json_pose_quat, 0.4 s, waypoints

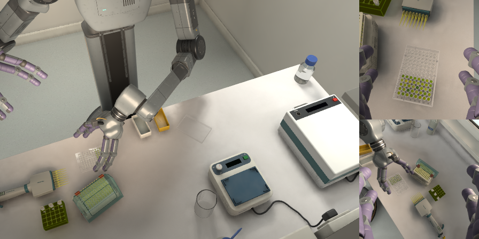R 419 -387 386, 60 50 -63, 77 -58 27, 151, tips 22 -87 176, 22 87 176, -22 87 176, -22 -87 176. L 482 -257 67, 12 -68 -72, -98 -17 0, 146, tips 22 82 176, 22 -84 176, -22 -84 176, -22 83 176. Camera 1127 -255 1123, -50 28 -82, 41 91 6
{"right": {"position": [0.419, -0.387, 0.386], "rotation": [0.073, -0.780, -0.452, -0.426], "gripper": 0.151, "thumb": [0.022, -0.087, 0.176], "index": [0.022, 0.087, 0.176], "middle": [-0.022, 0.087, 0.176], "ring": [-0.022, -0.087, 0.176]}, "left": {"position": [0.482, -0.257, 0.067], "rotation": [0.241, 0.710, -0.596, 0.287], "gripper": 0.146, "thumb": [0.022, 0.082, 0.176], "index": [0.022, -0.084, 0.176], "middle": [-0.022, -0.084, 0.176], "ring": [-0.022, 0.083, 0.176]}}

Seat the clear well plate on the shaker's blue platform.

{"right": {"position": [0.420, -0.387, 0.386]}, "left": {"position": [0.480, -0.257, 0.070], "rotation": [0.198, 0.788, -0.488, 0.318], "gripper": 0.148, "thumb": [0.022, 0.084, 0.176], "index": [0.022, -0.083, 0.176], "ring": [-0.022, 0.084, 0.176]}}
